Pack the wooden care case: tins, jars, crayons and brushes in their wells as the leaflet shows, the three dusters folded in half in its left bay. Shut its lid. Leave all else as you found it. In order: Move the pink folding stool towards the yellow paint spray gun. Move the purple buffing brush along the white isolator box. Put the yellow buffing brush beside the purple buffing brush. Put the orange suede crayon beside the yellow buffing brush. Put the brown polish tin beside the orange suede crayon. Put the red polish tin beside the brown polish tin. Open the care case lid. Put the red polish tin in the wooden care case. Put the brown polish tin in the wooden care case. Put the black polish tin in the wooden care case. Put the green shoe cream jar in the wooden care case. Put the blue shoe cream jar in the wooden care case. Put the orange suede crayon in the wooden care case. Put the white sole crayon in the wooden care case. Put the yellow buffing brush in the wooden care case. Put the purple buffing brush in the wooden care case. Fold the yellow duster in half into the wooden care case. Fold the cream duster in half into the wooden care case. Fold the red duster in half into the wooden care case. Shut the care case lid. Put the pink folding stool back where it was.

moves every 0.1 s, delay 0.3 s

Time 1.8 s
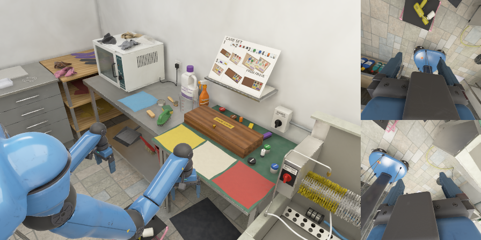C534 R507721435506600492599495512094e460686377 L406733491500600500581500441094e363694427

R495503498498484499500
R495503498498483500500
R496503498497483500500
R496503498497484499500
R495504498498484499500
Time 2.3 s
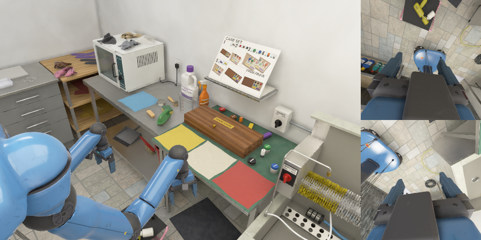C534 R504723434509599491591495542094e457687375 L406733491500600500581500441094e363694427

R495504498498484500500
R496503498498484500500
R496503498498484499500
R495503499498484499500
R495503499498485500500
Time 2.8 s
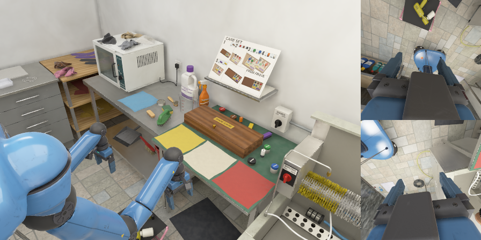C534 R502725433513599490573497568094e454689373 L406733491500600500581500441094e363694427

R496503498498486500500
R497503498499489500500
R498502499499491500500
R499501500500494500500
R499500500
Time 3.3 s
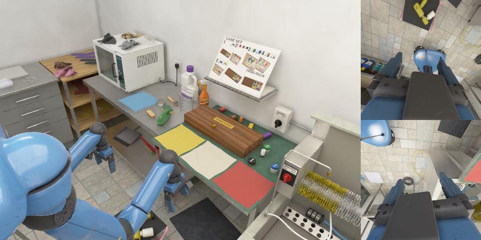C534 R500727432517598490550500586094e452691371 L406733491500600500581500441094e363694427

hold
hold
B500501500
B502505499
B506514497
L499500501 B510524494
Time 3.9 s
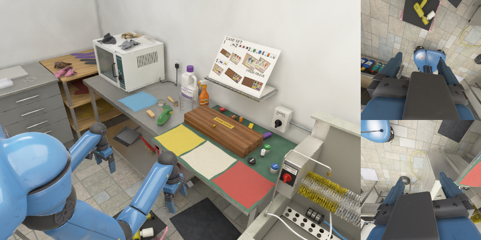C534 R499728432517598492544500590094e451691370 L406733491500600500581500441094e363694427

R498500503499500499500 B513533492
B516540491
B519547490
B521552488
B523556486
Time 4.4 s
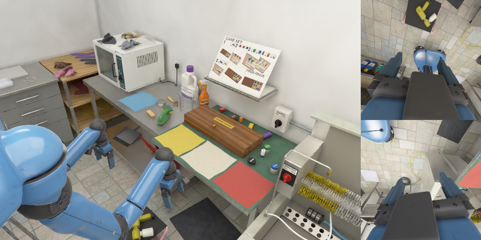C534 R493728442518598491546500589094e443691381 L401733503500600500579500439094e356694440

B524559486
B525561486
B525562485
B525561485
B524559486
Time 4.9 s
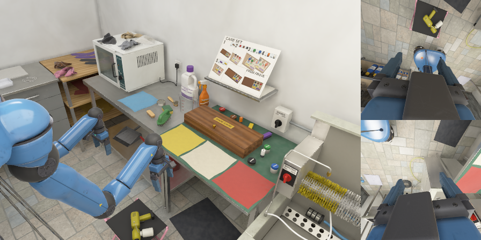C534 R480728465517598490551500586094e427691407 L391733531500600500576500435094e343694470

B523555488
B520550489
B518543490
B515536491
B511528493
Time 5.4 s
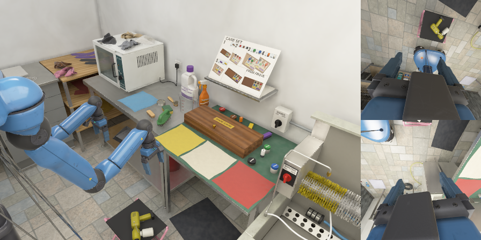C534 R469728488517598489555500584094e415691429 L383733558500600500573500431094e334694496

B507520495
B504511497
hold
hold
hold
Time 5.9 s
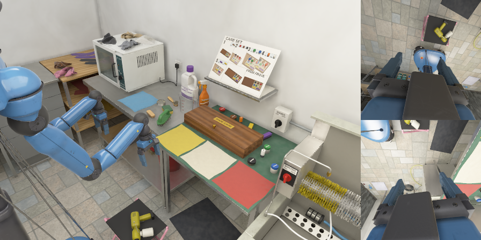C534 R463728501517598488557500582094e406691446 L380733573500600500571500429094e328694515

hold
hold
hold
hold
hold
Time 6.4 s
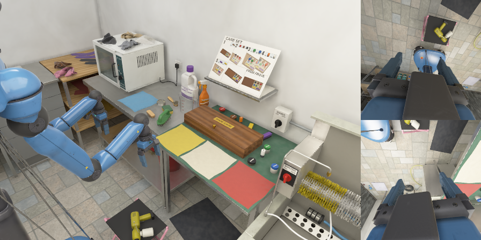C534 R464728499516598489557500582094e406691446 L380733572500600500571500429094e328694515

hold
hold
hold
R500502500 L500503500
R499506501e500506500 L499506501e500506500
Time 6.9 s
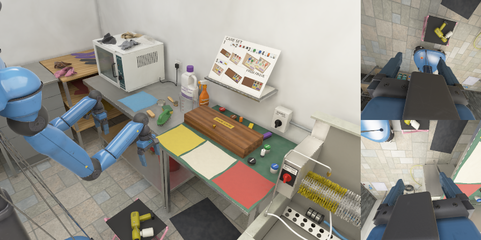C534 R463728500517598489557500582094e406691446 L380733573500600500571500429094e328694515

R499510500e500511500 L499509500e500511500
R500512500e500514500 L500512500e500514500
R501514500e500516500 L501515500e500516500
R500518500e500519500 L500518500e500519500
R500521500e500520500 L500520500e500520500
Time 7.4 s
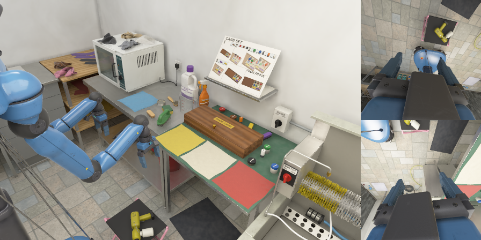C534 R463731500517598489557500582094e406694446 L380736573500600500571500429094e328696515

R500523500e499521499 L500523500e499521499
R500524500e499521499 L500525500e499521499
R500523500e499521499 L500523499e499521499
R500521500e500521500 L500521499e500521500
R500520499e500521500 L500520500e500521500
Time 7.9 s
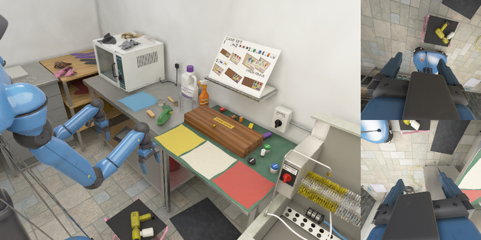C534 R463744500517598489557500582094e406706446 L380749573500600500571500429094e328709515

R500519499e500521500 L500519500e500520500
R500520500e500520500 L500519500e500520500
R499521500e500520500 L500520500e500520500
R499519500e500520500 L499520500e500520500
R500519500e500520500 L499520500e500520500
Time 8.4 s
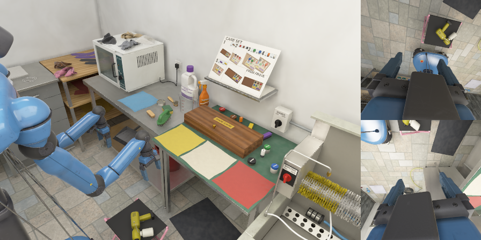C534 R463756500517598489557500582094e406718445 L380761573500600500571500429094e328720515

R500519500e500520500 L500519500e500520500
R500519500e500520500 L500519500e500520500
R500520500e500520500 L500520500e500520500
R500520500e500520500 L500520500e500520500
R500520500e500520500 L500520500e500520500
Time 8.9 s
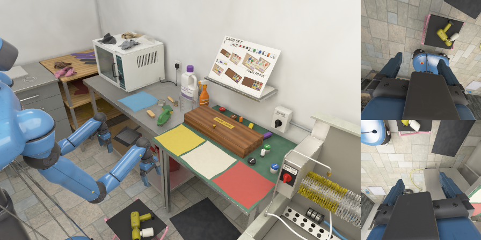C534 R463766500517598489557500582094e406727445 L380771573500600500571500429094e327729515

R500519500e500520500 L500519500e500520500
R500519500e500520500 L500519500e500520500
R500519500e500520500 L500518500e500520500
R500521500e500520500 L500520500e500520500
R500520500e500520500 L500521500e500520500
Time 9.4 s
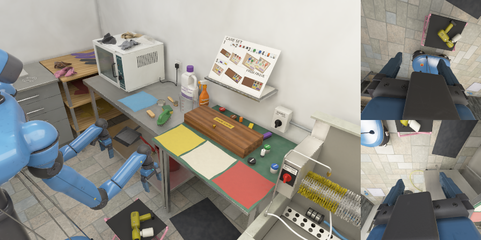C534 R463777500517598489557500582094e406738445 L380782573500600500571500429094e327740515

R499519499e500520500 L500520499e500520500
R499518499e500520500 L500518499e500520500
R500521500e500520500 L500520500e500520500
R500520500e500520500 L500520500e500520500
R500518500e500520500 L500519500e500520500
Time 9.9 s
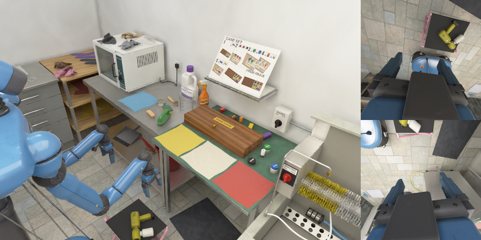C534 R463788500516598489557500582094e406749445 L380793573500600500571500429094e328751515

R500519500e500520500 L500519500e500520500
R500520500e500520500 L500520500e500520500
R500521500e500520500 L499520500e500520500
R500520500e500520500 L499520500e500520500
R500519500e500520500 L500519500e500520500
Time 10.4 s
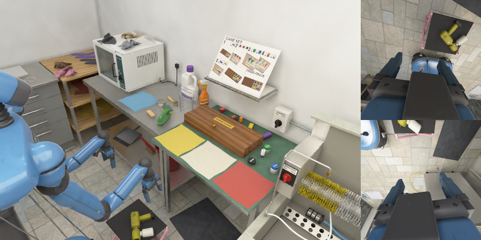C534 R463800500517598489557500582094e406762445 L380805573500600500571500429094e328765515

R500518500e500520500 L500519500e500520500
R500519500e500520500 L500519500e500520500
R500520500e500520500 L500519500e500520500
R500520500e500520500 L500520500e500520500
R500520500e500520500 L500520500e500520500
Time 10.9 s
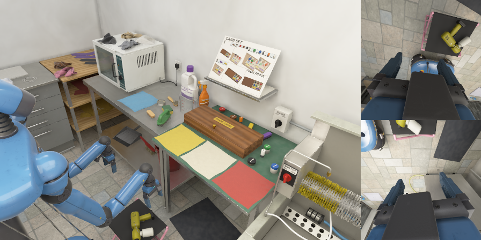C534 R463810500517598489557500582094e406771445 L380815573500600500571500429094e328774515

R500520500e500520500 L500520499e500520500
R500519500e500520500 L500519499e500520500
R499517500e500520500 L500517500e500520500
R499514500e501520501 L500514500e501520501
R500510500e501515501 L500510500e501515501
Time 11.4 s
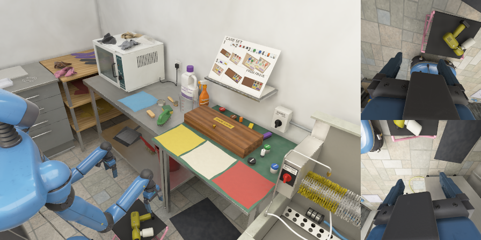C534 R463821500517598489557500582094e406782446 L380827572500600500571500429094e327785515

R500507499e500509500 L500507500e500509500
R500504499e500504500 L500504500e500504500
hold
hold
R498504501502503503466 L499502498498500498466
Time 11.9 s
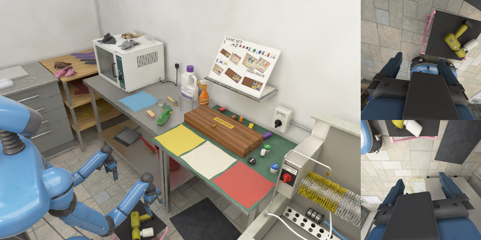C534 R463827500517598489557500582094e406791446 L380833573500600500571500429094e328794515

R497507503504506505500 L498504495495499497500
R496509503505509507500 L498505493493499495500
R494511504506511509500 L498506491492499494500
R494511504507511510500 L497507490492499494500
R494509505507512510500 L497506490492499494500
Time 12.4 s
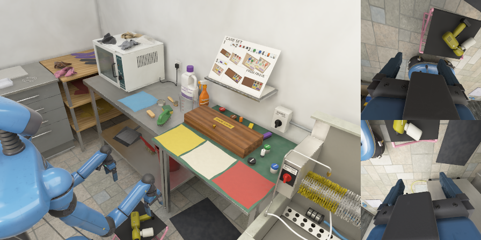C534 R462829501511599492562500578094e407791446 L380834571503600495571494430094e327794515

R494508505507512511500 L498504490492498493500
R494506504507512511500 L498503491492498493500
R494505504506512510500 L498502491492499493500
R494505504505511510500 L498502490492499493500
R494504504505511511500 L498501490492498493500
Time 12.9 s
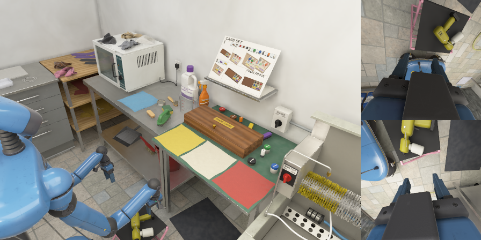C534 R459835503490599504578505563060e410791444 L378837566516597480571475434060e323795514

R495502504505512511500 L499500491492498493500
R495501504505512511500 L499499491492498493500
R495500504505512511500 L499498491492498493500
R496499504504511511500 L499497492493498493500
R497498504504511512500 L499496492493498492500
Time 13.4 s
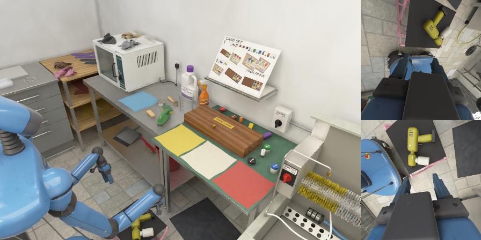C534 R456837505473595517588517545060e412791443 L378837561530590467568456442060e319796513

R497497504504512512500 L499495493493498492500
R497497504504512512500 L499495493493498492500
R497496504504511512500 L499495493493497492500
R498495504503511512500 L499494494494497492500
R499494503503511512500 L499493494494498492500
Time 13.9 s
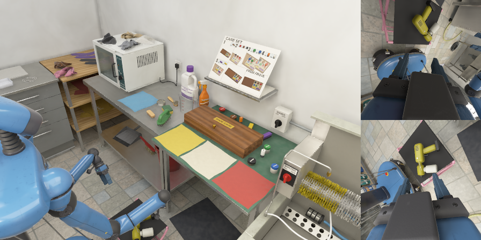C534 R454836508458585532590534526060e415790441 L377835556544579457562439452060e316797511

R500493503504510512500 L498492494493498492500
R501492503504510512500 L498492495493497492500
R501491503503511513500 L499491496494497492500
R502491502503510513500 L499491496494497492500
R503490501503510513500 L498490496494497492500
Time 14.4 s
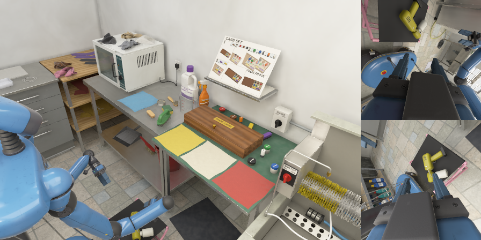C534 R453833510448571547584554512060e417790439 L376832553557565450554424463060e314798508

R504489501503510513500 L497490496495497491500
R504489501503509513500 L497489497495497491500
R505489501503509514500 L497489498494497491500
R505488501503509514500 L497489498494497491500
R507487499503509514500 L497488498495497491500
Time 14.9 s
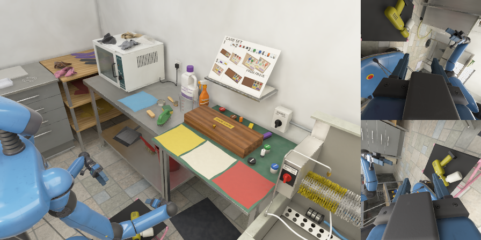C534 R455827511443554561569573500060e418790436 L375826551570549448542413474060e311798505

R508487498503509514500 L496487499496497491500
R508486498503509514500 L496487499495497491500
R508486498504508514500 L495487499495497491500
R509486497504508514500 L495487499496496491500
R511486496504508514500 L494487500496496491500
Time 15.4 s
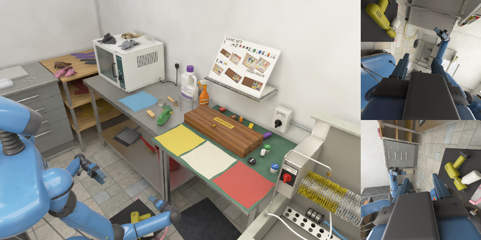C534 R459820510443533575543590494060e420790433 L373819550581529449526404487060e309799502

R511486495504507515500 L494487501496497491500
R512486495504507515500 L493487501496497491500
R512487495504506513500 L494487501496497492500
R511488494503505511500 L494489501497497492500
R508490495503504510500 L495491501497497494500
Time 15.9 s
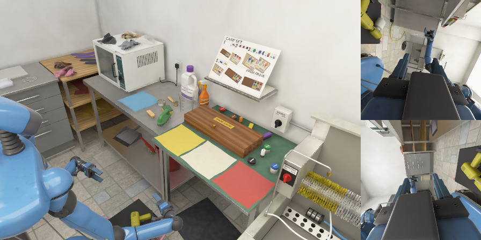C534 R464813508447514584519598496060e422790432 L370812550587513452512401494060e308799500

R505493497502503508500 L497493500498498496500
R503496498501502504500 L498496500499499497500
hold
hold
hold
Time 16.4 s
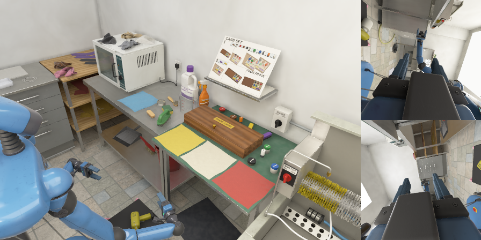C534 R469807506453500588500600500060e423789430 L368807551590501456501400500060e308799497

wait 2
R500502500 L500502500
R500505500e500505500 L500505500e500505501
R500508500e499510500 L500508500e500509500
R500511500e499513500 L500511500e500513500
R500515500e500516500 L500514500e500515500
R500518500e500519500 L500518500e500519500
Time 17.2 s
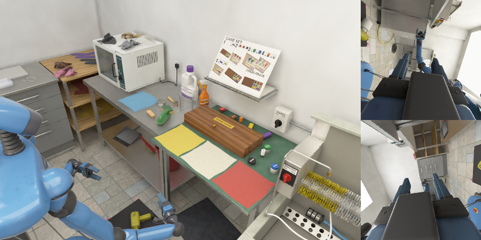C534 R469809506453500588500600500060e423792430 L368809551590500456500400500060e308801497

R500521500e500521500 L500521500e500521500
R500523500e500521500 L500524500e500521501
R500525500e501520500 L500525500e500520501
R500523500e501520500 L500523500e500520501
R500522500e500520500 L500522500e500520500
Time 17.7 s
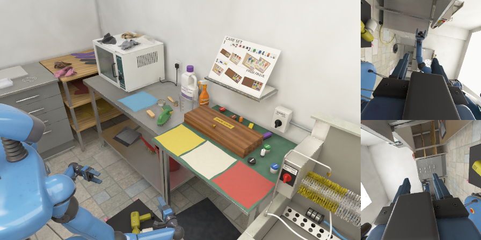C534 R469818506453500588500600500060e423799430 L368818551590500456500400500060e308809497

R500519500e499520500 L500519500e500520500
R500518500e499520500 L500518500e500520500
R500520500e500520500 L500520500e500520500
R500521500e500520500 L500521499e500520500
R500520500e499520500 L500519500e500520500
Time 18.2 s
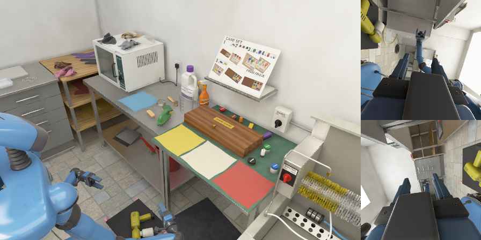C534 R469831506453500588500600500060e423813430 L368831551590500456500400500060e308823497

R500518500e499521500 L500518500e500520500
R500520500e499521500 L500520500e500520500
R500520500e499521500 L500520500e500521500
R500521500e500521500 L500521500e500521500
R500520500e499521500 L500520500e500521500
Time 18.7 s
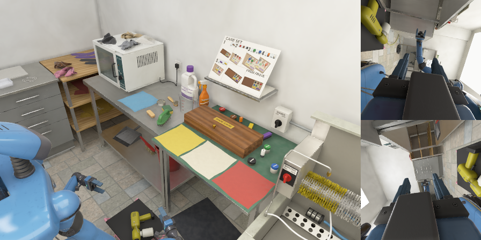C534 R469841506453500588500600500060e423822430 L368841551590500456500400500060e308832497

R500521500e500521500 L500521500e500521500
R500520500e499521500 L500520500e500521500
R500521500e500521500 L500521500e500521500
R500520500e499521500 L500520500e500521500
R500521500e499521500 L500521500e500521500
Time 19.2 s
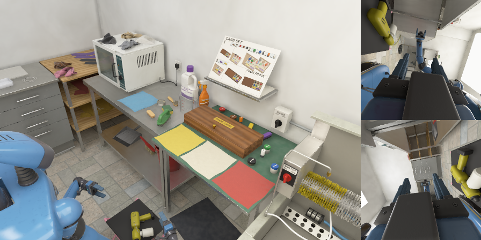C534 R469854506453500588500600500060e423836430 L368855551590500456500400500060e308846497

R500520500e499521500 L499520500e500521500
R500521500e499521500 L499521500e500521500
R500521500e500521500 L500521500e500521500
R500521500e500521500 L500521499e500521500
R500521500e499521500 L500521499e500521500
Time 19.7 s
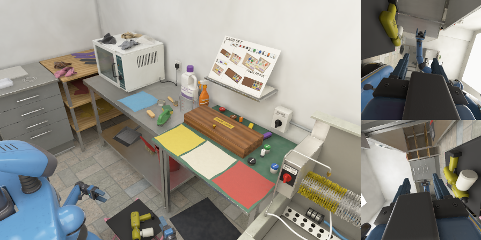C534 R469865506453500588500600500060e423845430 L368865551590500456500400500060e308855497

R500520500e499521500 L500520500e500521500
R500521500e499521500 L500521500e500521501
R500521500e500521500 L500521500e500521501
R500521500e499521500 L500521500e500521501
R500521500e499521500 L500521500e500521501
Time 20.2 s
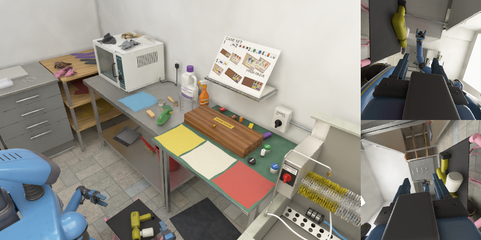C534 R469877506453500588500600500060e423857430 L368877551590500456500400500060e308867497

R500520500e499521500 L500520500e500521500
R500520500e499521500 L500520500e500521500
R500520500e499521500 L500520500e500521500
R500518500e499521499 L500518500e500521500
R500515500e498522499 L500515500e500521500
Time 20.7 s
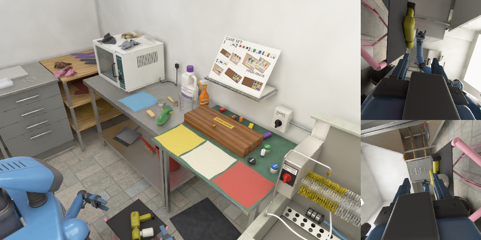C534 R469888506453500588500600500060e423868430 L368888551590500456500400500060e308878497

R500511500e498517499 L500511500e500516500
R500508500e499510500 L500508500e500509500
R500504500e500504500 L500505500e500504500
hold
hold
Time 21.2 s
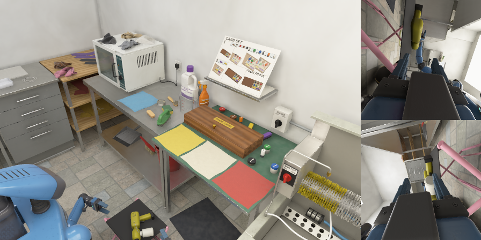C534 R469897506453500588500600500060e423880430 L368897551590500456500400500060e308889497

R500501500500500500482 L500500500500500500482
R500503500 L501502500
R499504500 L502504501
R499505501 L502505502
R499506501 L502505502
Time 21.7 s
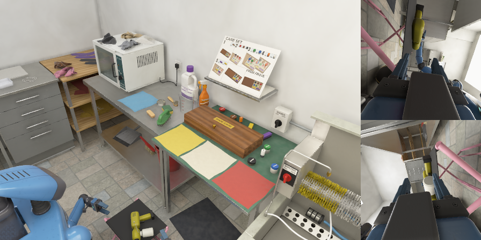C534 R469899506453500588500600500051e423881430 L368899551590500457500400500060e308890497

R500506501 L502504502
R500506501 L502504502
R499505502 L502505502
R499505502 L503505502
R500506501 L503505501
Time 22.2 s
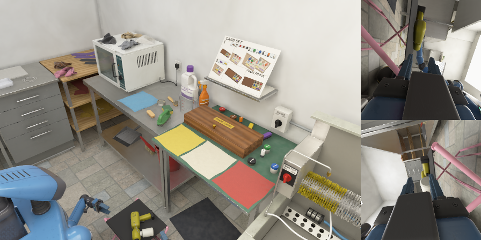C534 R469902507453500588500600500042e424880430 L369901552590500456500400500042e308890499

R500506501 L502505501
R499505501 L502505502
R499505501 L502504502
R500505501 L502504501
R500505501 L503505502
